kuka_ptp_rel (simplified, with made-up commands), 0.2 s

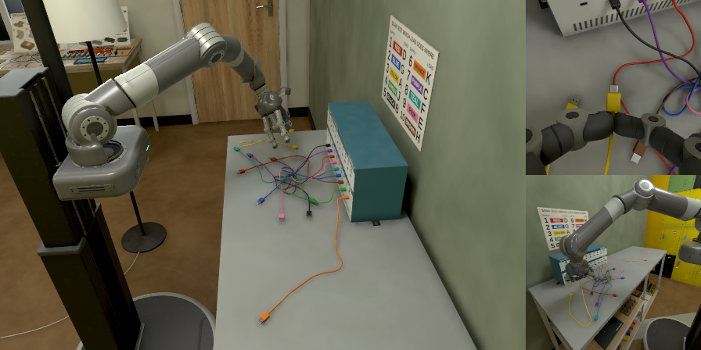R joints -30 68 38 71 124 -79 45, 621 459 113, 48 -24 -84, -37 -93 5, 0, tips 0 -11 158, 30 97 176, 0 8 161, -30 94 176. Torso joints 889. Base. Camera 510 -1015 893, 0 83 -55, 100 -4 -5

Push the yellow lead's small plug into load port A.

PTP_REL {A1 1.63, A2 -1.44, A3 -0.94, A4 3.72, A5 -7.73, A6 4.16, A7 -2.99}
